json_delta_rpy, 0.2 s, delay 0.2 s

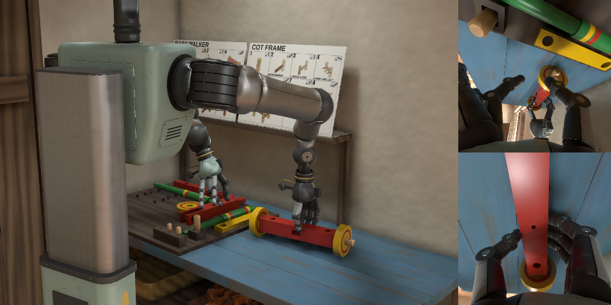R 622 -222 75, -1 -2 -100, 100 -3 -1, 39, tips 0 -30 145, 23 27 146, 0 27 146, -23 27 146. L 552 43 136, 4 -41 -91, 100 9 0, 32, tips 0 26 145, 23 -102 129, 0 -24 147, -23 -99 133. Base. Camera -1014 -947 731, 83 51 -23, 53 -85 0

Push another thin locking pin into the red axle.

{"right": {"position": {"x": 1.3, "y": 1.0, "z": 7.9}, "rotation": {"roll": 0.1, "pitch": 0.3, "yaw": 3.5}, "grip": 0.19}, "left": {"position": {"x": -39.2, "y": 30.0, "z": 0.6}, "rotation": {"roll": 0.1, "pitch": -0.3, "yaw": 2.6}}}
